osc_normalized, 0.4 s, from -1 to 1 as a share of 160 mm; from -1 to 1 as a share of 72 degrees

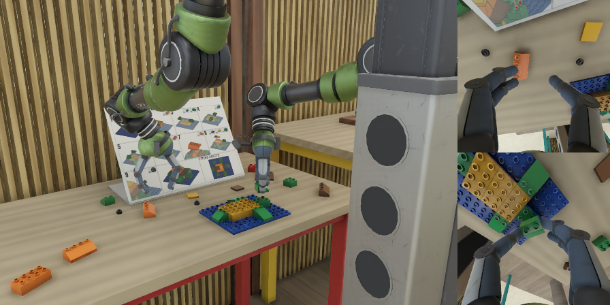R 416 2 70, 1 -1 -100, 88 -48 1, 30, tips 0 -23 145, 12 19 147, -12 30 147. L 514 271 76, 0 0 -100, -15 -99 0, 49, tips 0 34 146, 12 -33 147, -12 -32 147. Base. Camera -451 475 438, 88 -38 -27, -40 -92 -1

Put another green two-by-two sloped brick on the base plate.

[-0.256, 0.321, -0.003, 0.003, 0.002, -0.485, 0.75, 0.000, 0.000, 0.000, 0.000, 0.000, 0.000, 0.000, 0.000, 0.000, 0.000, 0.000, 0.000, 0.000, 0.000, 0.000, 0.21, 0.000, 0.000, 0.000, 0.000, 0.000, 0.000, 0.000, 0.000, 0.000, 0.000, 0.000, 0.000]
